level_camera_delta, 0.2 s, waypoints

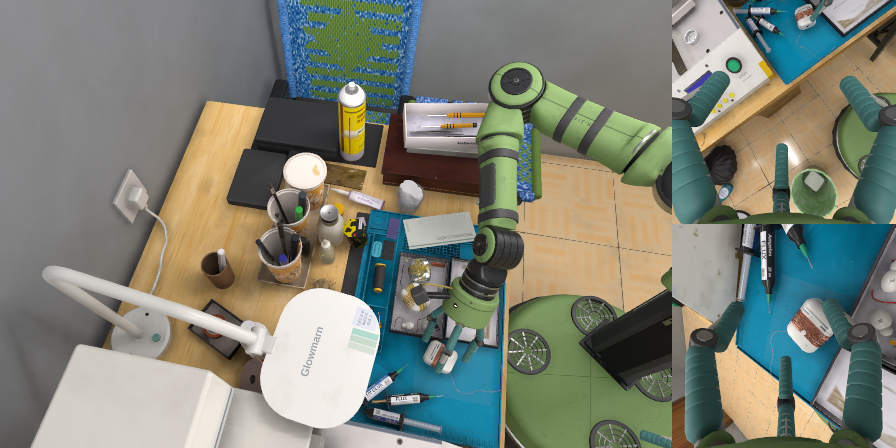R 168 885 195, -32 75 -58, -58 33 75, 79. L 367 729 -1, -65 63 42, 45 -13 89, 102. Camera 949, -3 88 47, 100 3 0

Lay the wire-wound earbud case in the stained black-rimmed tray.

R497525494499500501499 L500500500
